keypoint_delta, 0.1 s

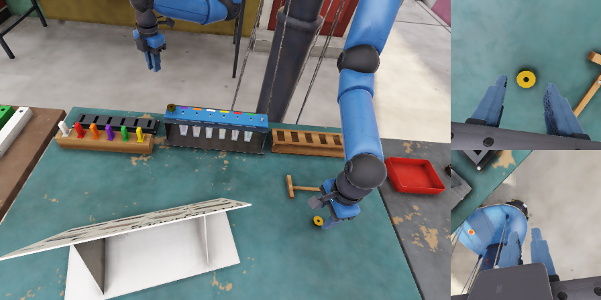R -215 530 790, 0 100 0, -84 0 55, 16. L 326 631 286, 0 100 0, -17 0 99, 48. Base. Camera 692, 6 78 62, 100 -8 0

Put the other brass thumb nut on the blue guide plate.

R500500501 L501501499501499499501499499 B500500500
